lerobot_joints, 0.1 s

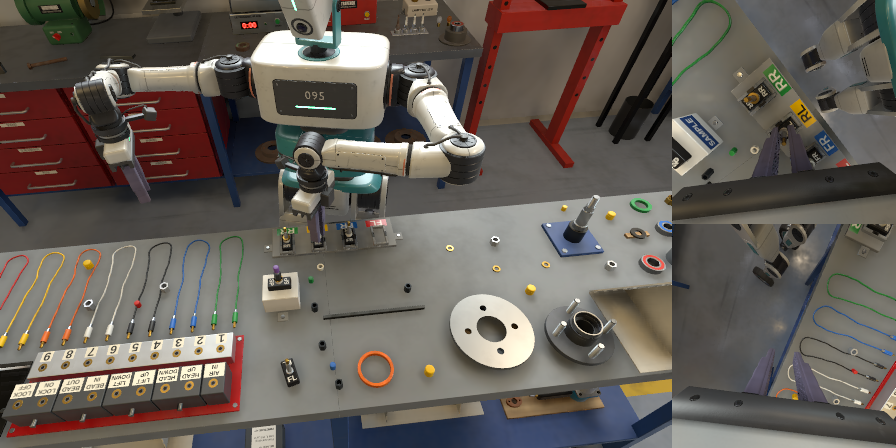R joints 90 82 -70 115 99 -108 96, 358 -403 142, 0 0 -100, 88 48 0, 34. L joints 92 20 -91 114 -89 88 -12, 349 29 41, 0 0 -100, -96 26 0, 15. Torso joints 352. Base. Camera 1007 204 797, -67 -13 -73, -16 99 -3
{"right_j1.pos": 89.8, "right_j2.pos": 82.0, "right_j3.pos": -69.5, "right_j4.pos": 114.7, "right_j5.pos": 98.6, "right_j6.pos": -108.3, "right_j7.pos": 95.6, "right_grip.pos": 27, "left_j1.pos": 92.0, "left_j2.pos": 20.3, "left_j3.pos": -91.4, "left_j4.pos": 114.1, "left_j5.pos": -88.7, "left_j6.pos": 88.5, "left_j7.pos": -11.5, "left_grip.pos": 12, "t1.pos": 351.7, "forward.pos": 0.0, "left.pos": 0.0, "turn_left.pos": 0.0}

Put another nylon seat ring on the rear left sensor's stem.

{"right_j1.pos": 89.8, "right_j2.pos": 82.0, "right_j3.pos": -69.5, "right_j4.pos": 114.7, "right_j5.pos": 98.6, "right_j6.pos": -108.3, "right_j7.pos": 95.6, "right_grip.pos": 27, "left_j1.pos": 91.9, "left_j2.pos": 20.4, "left_j3.pos": -91.6, "left_j4.pos": 114.1, "left_j5.pos": -88.9, "left_j6.pos": 88.4, "left_j7.pos": -11.5, "left_grip.pos": 23, "t1.pos": 351.5, "forward.pos": -0.1, "left.pos": 0.0, "turn_left.pos": 0.0}
